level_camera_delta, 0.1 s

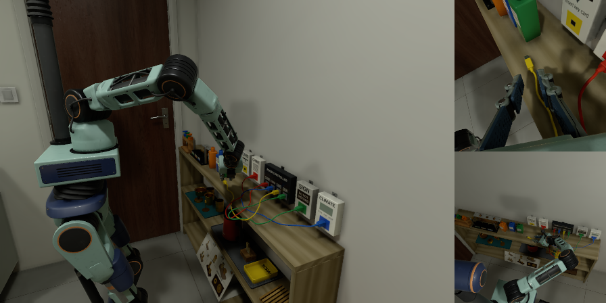R -1 436 1068, -9 67 73, 99 0 12, 28. Base. Camera 501, 0 28 96, 100 0 0

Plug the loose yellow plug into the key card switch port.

R498510528500490500500
